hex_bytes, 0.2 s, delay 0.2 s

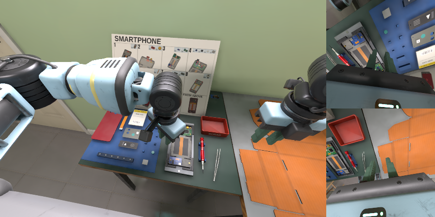R 284 327 174, 0 100 1, 99 0 -17, 30. L 7 399 215, 0 100 -1, -66 0 75, 22. Base. Head 9 49. Camera 445, 0 75 66, 100 0 0

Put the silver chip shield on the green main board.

800800800800800800BA695676B8067F37F9B71CCA800800800800800
